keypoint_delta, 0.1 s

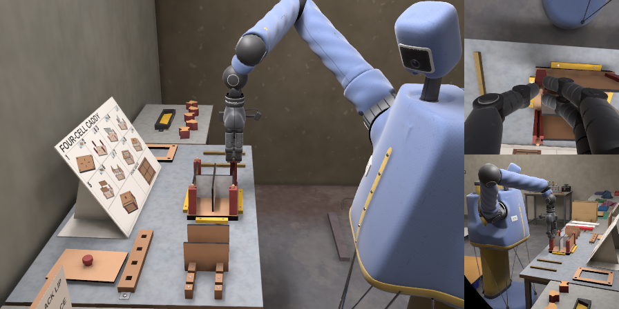R 11 549 1167, -1 100 -2, -1 -2 -100, 3, tips 0 -15 176, 15 10 175, -15 11 175. Base. Camera 671, 0 42 91, 100 -1 0

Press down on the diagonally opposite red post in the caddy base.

R500507501502501498502501507t500504498i500501501m500501501 B500500500
